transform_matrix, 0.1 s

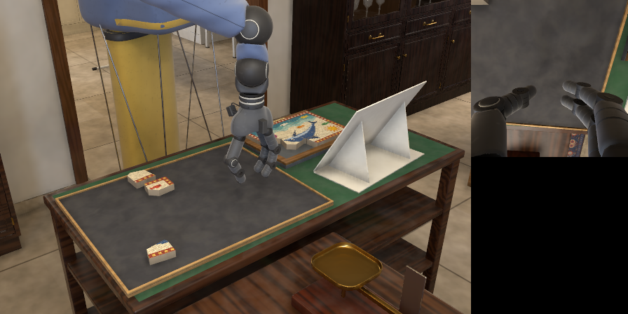R 800 -587 84, -1 0 -100, 31 95 0, 45, tips 0 -35 177, 15 33 178, -15 32 178. Camera 1422 -1536 710, -51 73 -46, 82 57 -2
matrix: -0.951 0.309 -0.008 0.800 0.309 0.951 0.001 -0.587 0.008 -0.001 -1.000 0.084; gripper: 0.045; thumb: 0.000 -0.035 0.177; index: 0.015 0.033 0.178; middle: -0.015 0.032 0.178

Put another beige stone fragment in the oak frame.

matrix: -0.938 0.347 -0.006 0.800 0.347 0.938 -0.001 -0.647 0.005 -0.003 -1.000 0.084; thumb: 0.000 -0.034 0.177; index: 0.015 0.032 0.178
